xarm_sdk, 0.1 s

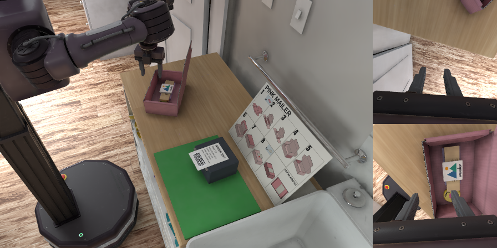R 449 -10 127, 0 0 -100, 75 -66 0, 63. L 618 233 179, -1 -5 -100, -100 -3 2, 34. Base. Camera 94 -928 885, 33 59 -74, 87 -49 0
right.set_servo_cartesian([448.8, -10.1, 127.4, -179.9, 0.1, 48.9])
right.set_gripper_position(486)
left.set_servo_cartesian([618.0, 232.6, 178.6, 179.0, -2.9, -88.1])
left.set_gripper_position(264)
base.move(0.0, 0.0, 0.0)

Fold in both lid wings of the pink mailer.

right.set_servo_cartesian([448.8, -9.2, 127.4, -179.9, 0.1, 48.9])
left.set_servo_cartesian([617.9, 233.6, 178.4, 179.0, -3.0, -88.1])
base.move(-1.0, 28.6, -3.7)
